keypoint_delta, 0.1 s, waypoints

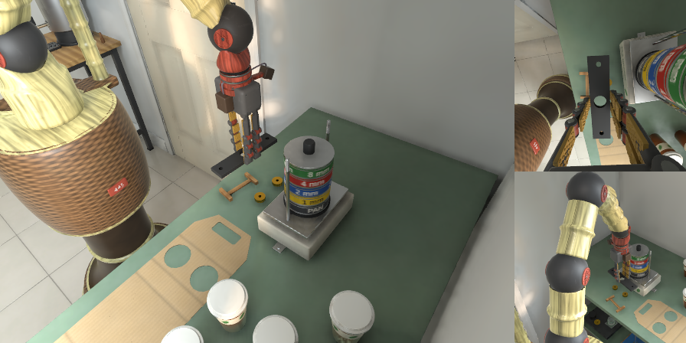R -67 503 611, -1 100 0, 68 1 -73, 39. Base. Camera 675, -5 69 72, 100 7 0

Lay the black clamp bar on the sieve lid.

R532435472507500490493500510 B500499500
